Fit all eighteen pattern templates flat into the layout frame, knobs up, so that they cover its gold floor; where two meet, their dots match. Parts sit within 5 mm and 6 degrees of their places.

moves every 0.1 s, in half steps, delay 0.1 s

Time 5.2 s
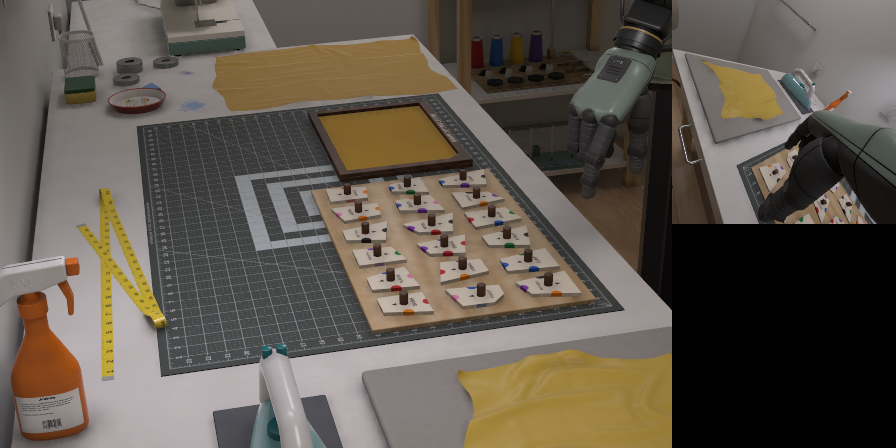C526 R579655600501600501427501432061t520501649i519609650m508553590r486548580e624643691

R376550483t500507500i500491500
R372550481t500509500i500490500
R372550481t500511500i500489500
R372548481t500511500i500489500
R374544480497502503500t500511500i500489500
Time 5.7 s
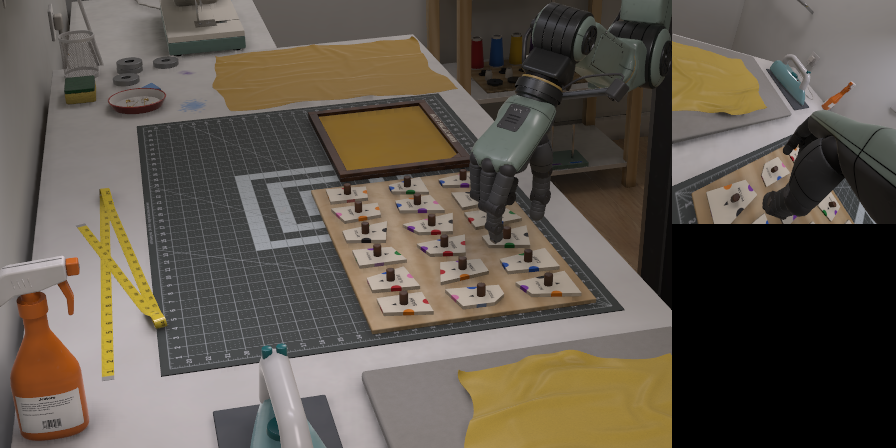C526 R541670594501600501427502432038t520515649i520592650m508553590r486548580e609637685

R382538483t500511500i501489500
R394532485t500510500i501488500
R413528488t500510500i500495500
R431524490t500510500i500495500
R452524492t500500499
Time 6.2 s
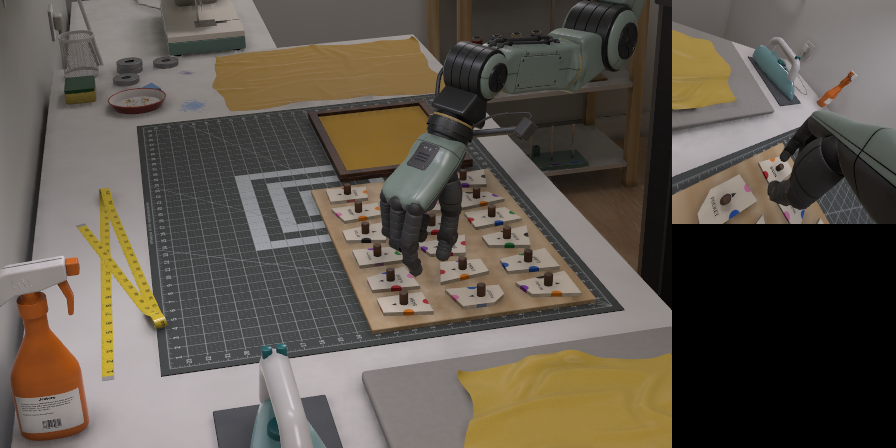C526 R516679590501600500426501433017t520530649i520580650m508553590r486548580e594626678

R468522494t501507498i502487497m500500498r500500498
R480518496t500501500i500498500m501500500r501500500
R490510498m500500501
R497506500t499501501m500500501r500500501
Rt500503500i500498500
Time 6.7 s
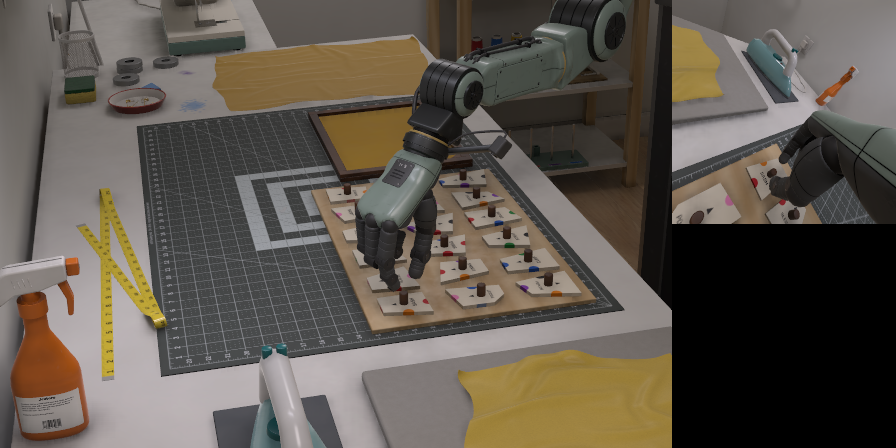C526 R512682590500600500426500433013t520532649i521577650m508553590r487548580e590623676

Rt501512498i502489497m500500496r499500497
R500500500t500501500i500501500m499500500r500501500
R500502500m500500501r500500501
R500510500t499495501r500500502
R501520499t499500501i499501501
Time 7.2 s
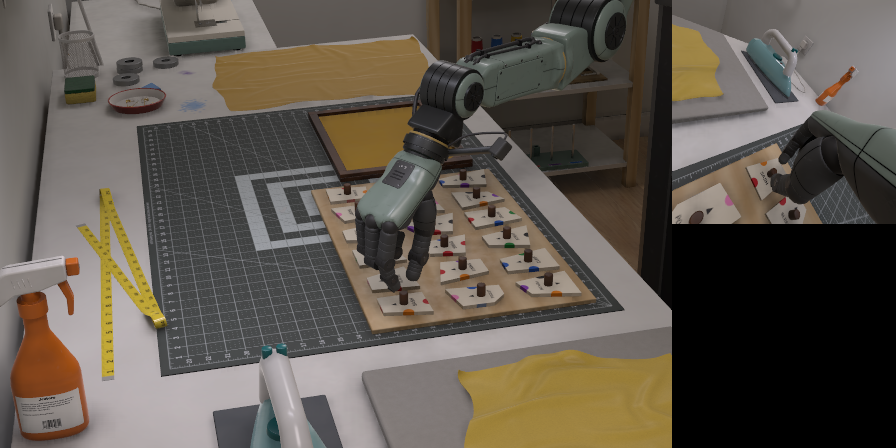C526 R512683590500600500426500433010t520535648i521577650m508553590r487548580e590623676

R501524499t500502500i500498500r500500499
R500520500t501507498i501493498m500500497r500500497
R500514500t500503500i500497500m499500500r501500500
R500508500t500503500i500498500r500500501
Rt500504499i500496499m500500499r500500499
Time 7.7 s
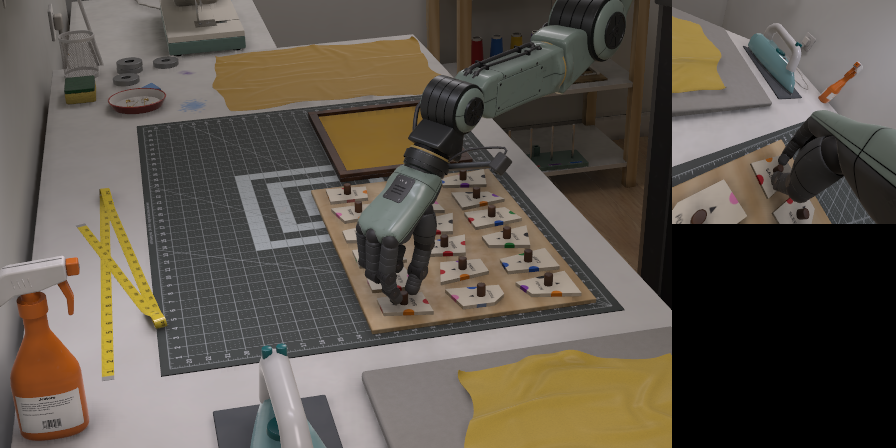C526 R512688590500600500426500433004t520540648i521573650m507552589r487548580e590623676

Rt499500500i500501500m500500501r500500501
Rt500501500i500498500m501500500r499500500
Rt500504499i500496499m500500498r500500499
Rt501508498i501491498m500500496r500500496
Rt501508498
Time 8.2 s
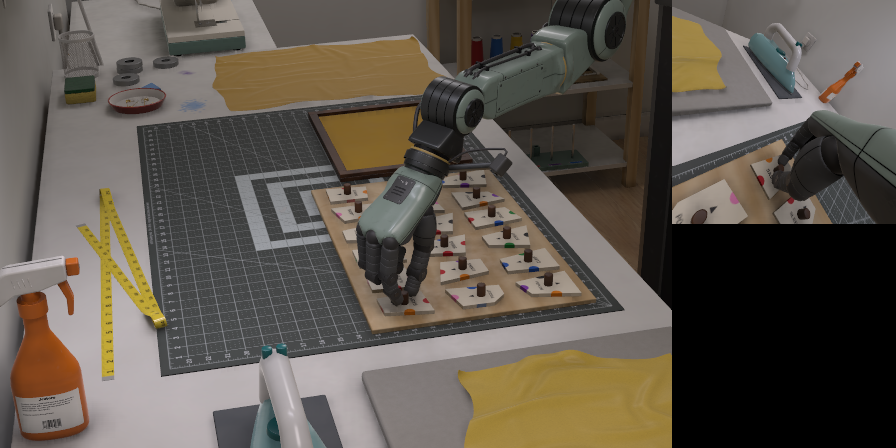C526 R512688590500600500426500433000t520542648i522569649m508553586r487548577e590623676

Ri501493498m500500496r500500496
Rt501508498i501493498m500500496r500500497
Ri501492498r500500497
Rm500500496r500501497
Rm500500496r500501497
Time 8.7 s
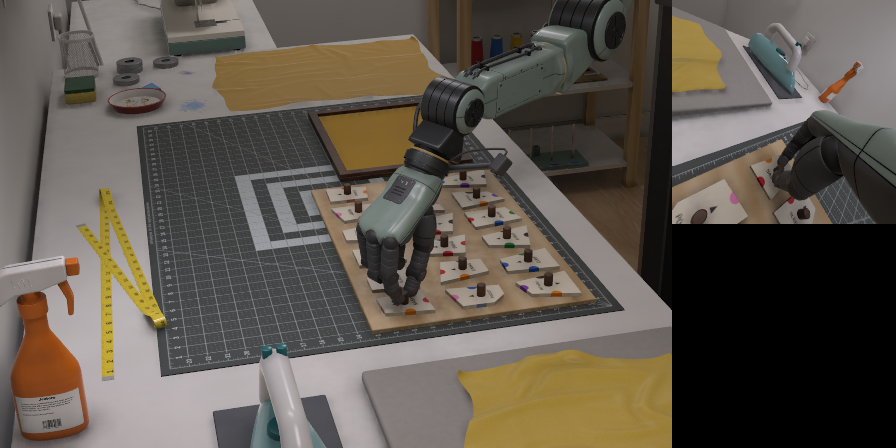C526 R512688590500600500426500433000t520542648i522569650m508553581r487549572e590623676

hold
R500494500m500500497r500501497
R499486501
R498474507m500501497r500501498
R499468517
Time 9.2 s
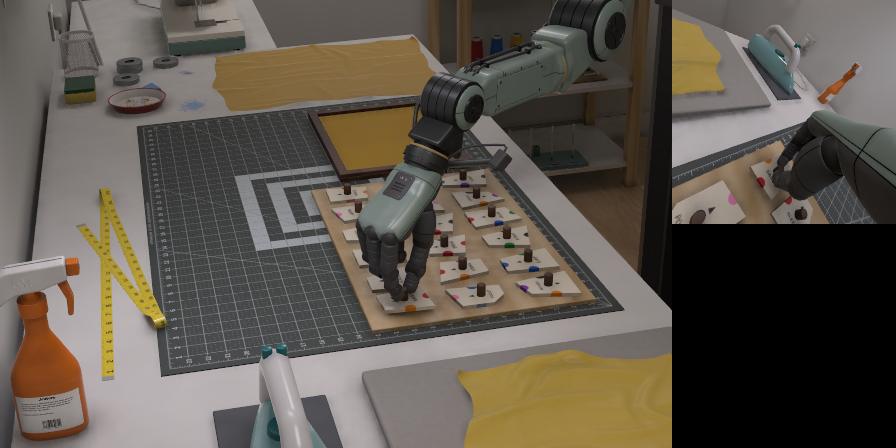C526 R512685590500600500426500433000t520542648i522569650m508553577r487550568e590623677

R497468535r500501499
R493472555500502500500
R491482579
R487490599
R485496617501502499500
